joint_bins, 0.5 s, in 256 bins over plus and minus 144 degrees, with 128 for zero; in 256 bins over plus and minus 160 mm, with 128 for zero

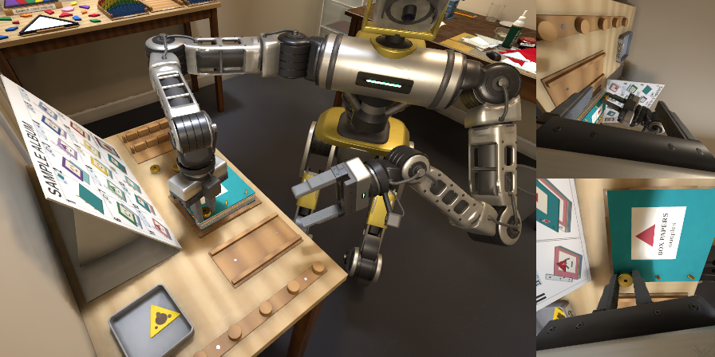R joints 94 65 -95 108 -89 88 -26, 418 -304 52, 0 0 -100, -93 36 0, 24. L joints 39 19 -53 126 25 -57 120, 415 -94 142, 55 -78 -29, 26 -17 95, 110. Torso joints 289. Base. Camera 796 -59 582, -69 -19 -70, -30 95 4

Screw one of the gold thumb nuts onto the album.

130 128 127 128 129 128 184 0 128 128 128 128 128 128 128 254 126 128 128 128
